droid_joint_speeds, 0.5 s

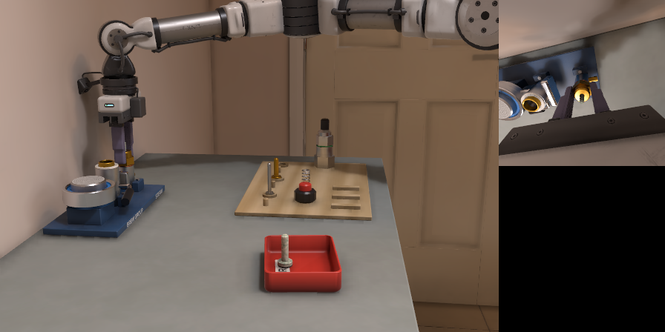R joints 32 92 -99 59 -83 83 -155, 903 -33 84, 1 1 -100, 1 -100 -1, 31. Torso joints 660. Base. Camera 474 1037 360, 16 -95 -26, -99 -16 -2

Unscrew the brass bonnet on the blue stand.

[-0.01, 0.00, 0.00, -0.01, 0.00, 0.00, -0.18, 0.59, 0.000, 0.000, 0.000, 0.000]
